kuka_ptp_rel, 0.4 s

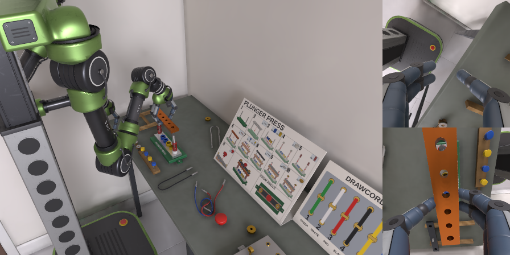R joints -39 2 131 -24 -99 -152, 404 -12 945, 0 0 -100, -100 0 0, 30, tips 0 -23 144, 12 24 146, -12 24 146. L joints -1 -51 141 -20 -54 -148, 218 249 810, 0 0 -100, 91 41 0, 33, tips 0 26 146, 12 -25 146, -12 -25 146. Torso joints 594. Base. Camera -43 -1072 1679, 39 72 -57, 87 -50 -4

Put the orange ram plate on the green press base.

R: PTP_REL {A1 0.49, A2 -1.25, A3 -2.75, A4 1.04, A5 2.64, A6 1.26}
R: GRIP(15.2)
L: PTP_REL {A1 0.06, A2 0.00, A3 0.00, A4 0.04, A5 0.02, A6 -0.07}
L: GRIP(32.9)
